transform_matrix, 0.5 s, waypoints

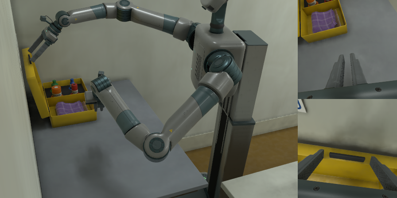R 962 -283 353, 68 18 -71, 26 -97 0, 122. L 609 72 220, 8 -61 -79, -99 -13 0, 16. Base. Camera 562 1431 1045, -12 -86 -49, -99 12 4
right matrix: 0.682 0.262 0.683 0.962 0.186 -0.965 0.184 -0.283 0.707 0.001 -0.707 0.353; gripper: 0.122
left matrix: 0.100 -0.992 0.077 0.609 -0.781 -0.126 -0.611 0.072 0.616 0.001 -0.788 0.220; gripper: 0.016
base: 0.000 0.000 0.000

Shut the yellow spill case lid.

right matrix: 0.681 0.261 0.684 0.974 0.186 -0.965 0.183 -0.280 0.708 0.003 -0.706 0.339
